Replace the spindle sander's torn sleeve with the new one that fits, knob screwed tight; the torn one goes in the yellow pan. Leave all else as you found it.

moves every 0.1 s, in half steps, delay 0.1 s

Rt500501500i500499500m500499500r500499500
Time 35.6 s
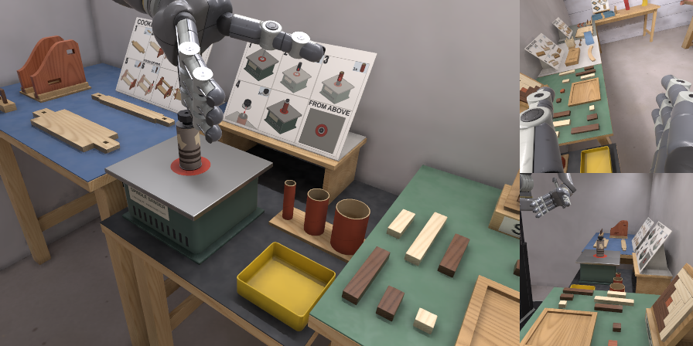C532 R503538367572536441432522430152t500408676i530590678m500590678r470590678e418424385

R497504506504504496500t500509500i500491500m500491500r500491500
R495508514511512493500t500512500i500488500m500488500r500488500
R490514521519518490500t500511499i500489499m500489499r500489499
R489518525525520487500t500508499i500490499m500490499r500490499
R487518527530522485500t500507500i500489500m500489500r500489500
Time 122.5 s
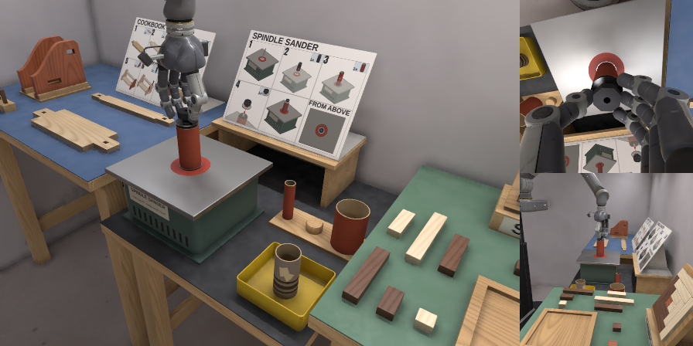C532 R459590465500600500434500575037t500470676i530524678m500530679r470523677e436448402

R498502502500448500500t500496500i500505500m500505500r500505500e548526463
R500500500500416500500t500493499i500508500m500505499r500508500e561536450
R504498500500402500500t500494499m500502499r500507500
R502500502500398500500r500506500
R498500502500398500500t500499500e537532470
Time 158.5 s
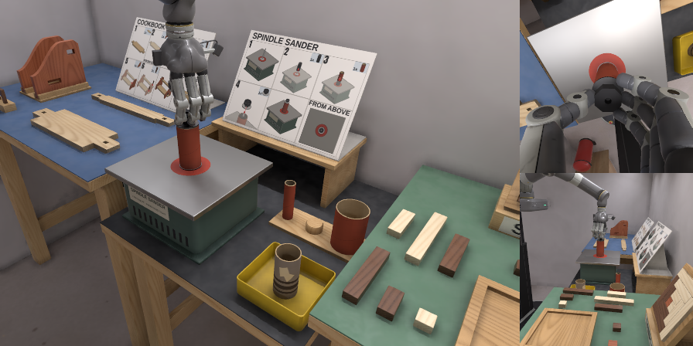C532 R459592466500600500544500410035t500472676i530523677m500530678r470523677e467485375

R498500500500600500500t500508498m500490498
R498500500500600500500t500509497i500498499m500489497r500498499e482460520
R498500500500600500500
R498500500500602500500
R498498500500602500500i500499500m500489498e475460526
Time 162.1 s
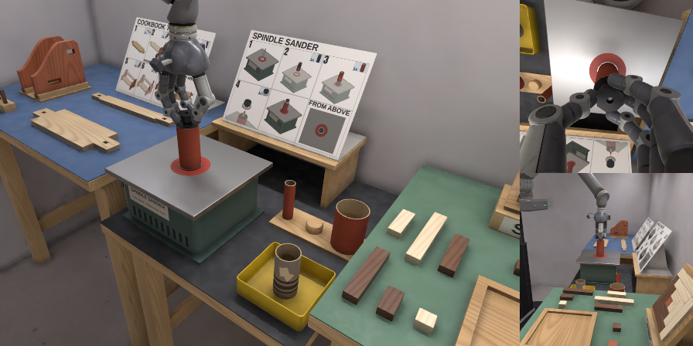C532 R460592464499600500414499551033t500476675i530510674m500532679r470511674e449456392

hold
Rt500521492m500478494
Rt500510497m500487497
Rt500499500m500499500
Rt500498500i500502500m500501500r500502500
R498500500500500500500t500497500i500503500m500503500r500503500
Rt500497500i500505501m500504500r500505501
Rt500492500i500516502m500507499r500515502
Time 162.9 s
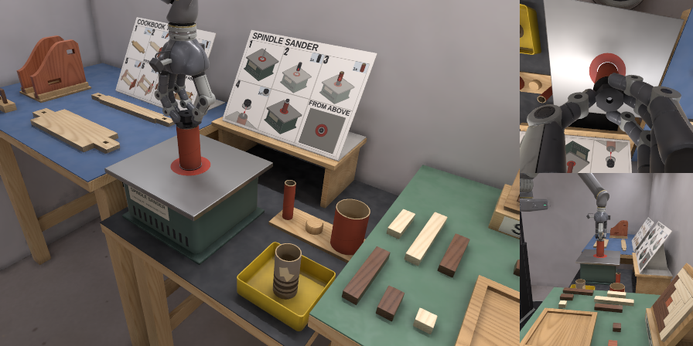C532 R460592465499600501414499552038t500473676i530511674m500535680r470512674e449456392

R500498500500498498500t500481499i500523503m500513498r500523503
R500494500t500476500i500532503m500519499r500529503
R500474500500500500500i500525502m500514499r500526502
R500452500498498502500i500517501m500506500
R494438497490468503500t500495500m500498499
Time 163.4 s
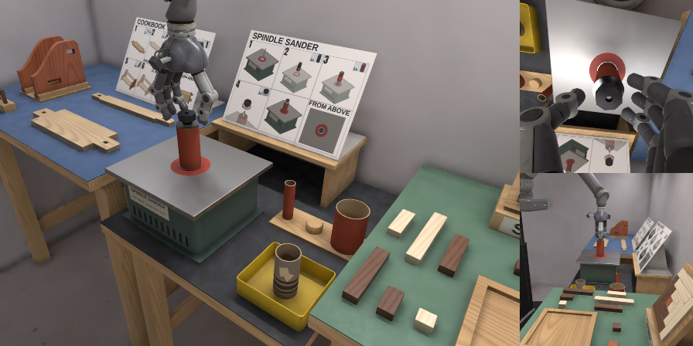C532 R459589465499600501414499551077t500452676i530543678m500552679r470541678e448454392

R488436497483436506500m500497500
R486448501479422506500r500502500
R484464500478420502500e500514518
R482474500478420498500e496512524
R484476498478420496500e489506527
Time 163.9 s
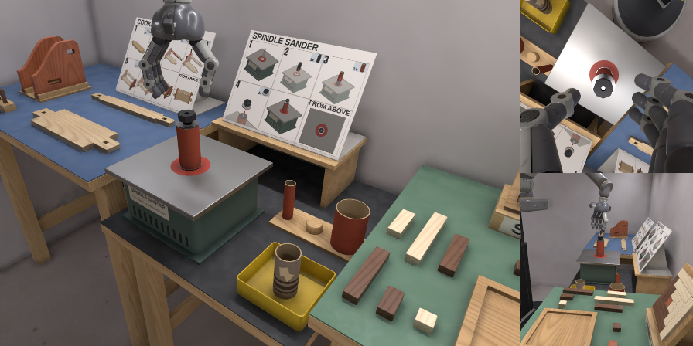C532 R457575464500599486400500499080t500448676i530550678m500551678r470550678e447453391

R484478496479422492500e485498525
R482480496481426490500e484492520
R482480496483428488500e483486512
R482482496485430484500e483482504
R482482494490432483500e484480496
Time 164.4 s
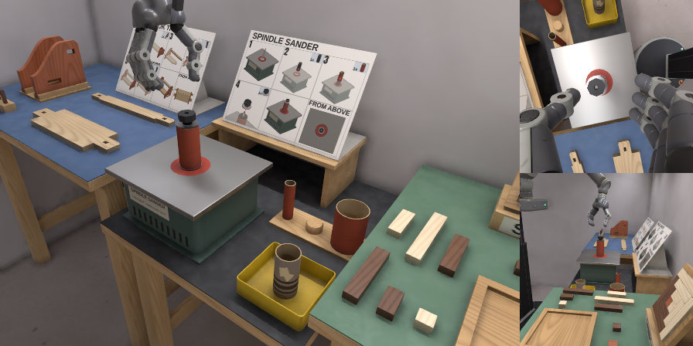C532 R453569463522594476427500432080t500448676i530550678m500551678r470550678e443451396

R484482494491434485500e487476489
R487482493491436485500e490476483
R487482493494438483500e494478475
R487484493498440484500e497478468
R487482493500442484500e500478462
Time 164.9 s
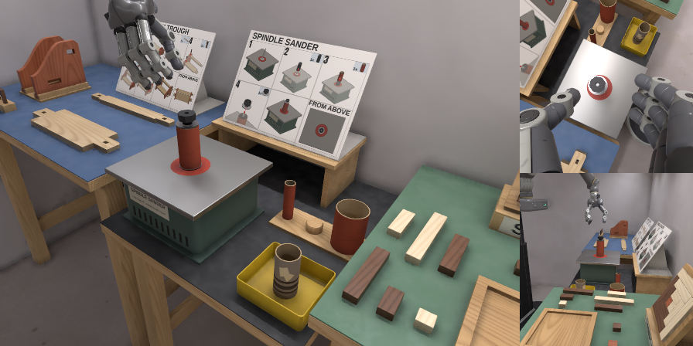C532 R449563462548587491482500402080t500448676i530550678m500551678r470550678e441445392

R489484491502446484500e504482458
R491486493503452486500e506486456
R492490495503464492500
R496496496501476494500
R498498498500484496500
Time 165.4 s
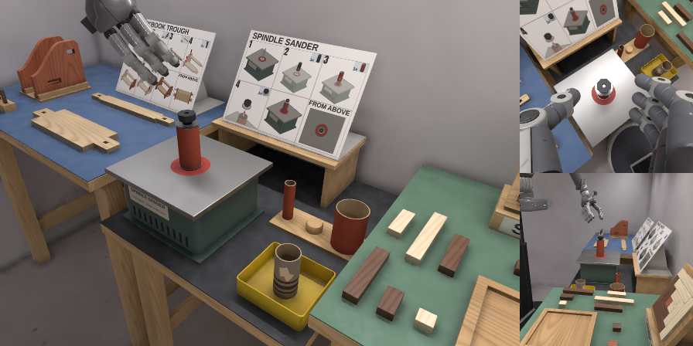C532 R446559461557580517529500404080t500448676i530550678m500551678r470550678e441441381

R498498500502490498500
R500496498502494498500
R500498498
hold
hold
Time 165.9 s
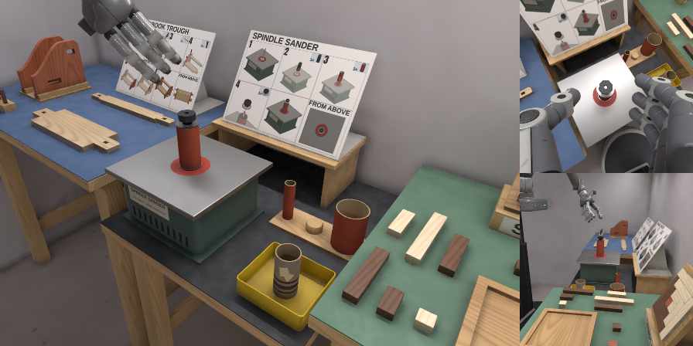C532 R446558460558578523538500407080t500448676i530550678m500551678r470550678e442440378

hold
hold
hold
hold
hold
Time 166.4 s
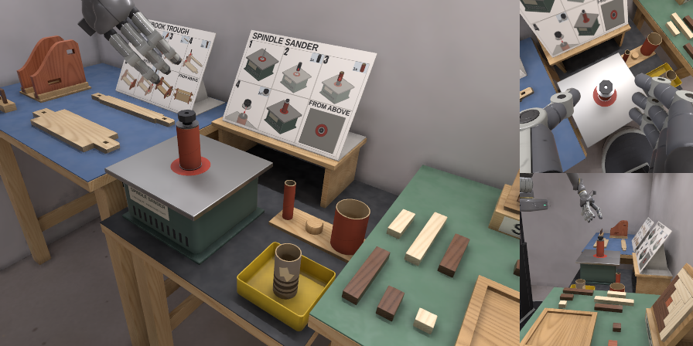C532 R446559460558578523538500407080t500448676i530550678m500551678r470550678e442440378

hold
hold
hold
hold
hold
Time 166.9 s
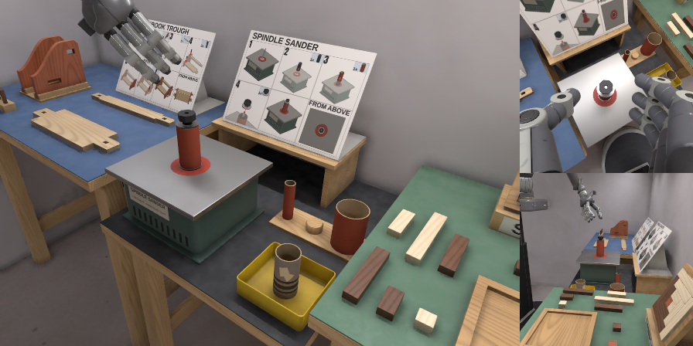C532 R446559460558578523538500407080t500448676i530550678m500551678r470550678e442440378

done
